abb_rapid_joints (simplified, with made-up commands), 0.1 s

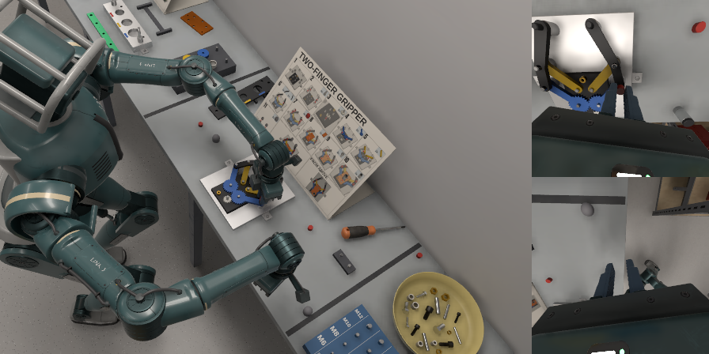R joints 108 48 -108 76 -77 88 -107, 541 -328 906, 0 0 -100, -72 -70 0, 22. L joints 98 -6 -103 50 -75 85 -111, 541 -57 861, -1 0 -100, 26 -97 0, 14. Torso joints 279. Base. Camera 360 -699 1995, 14 52 -84, 99 -7 13
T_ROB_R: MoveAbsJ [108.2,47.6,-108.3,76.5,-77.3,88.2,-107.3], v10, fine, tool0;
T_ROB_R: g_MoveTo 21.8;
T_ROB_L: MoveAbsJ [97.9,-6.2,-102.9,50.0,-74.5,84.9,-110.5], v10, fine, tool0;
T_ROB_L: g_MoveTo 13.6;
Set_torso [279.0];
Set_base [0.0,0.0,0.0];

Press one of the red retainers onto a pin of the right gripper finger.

T_ROB_L: MoveAbsJ [97.5,-6.2,-103.1,49.9,-74.7,84.5,-110.6], v30, fine, tool0;
T_ROB_L: g_MoveTo 0.0;
Set_base [0.1,-0.2,0.0];
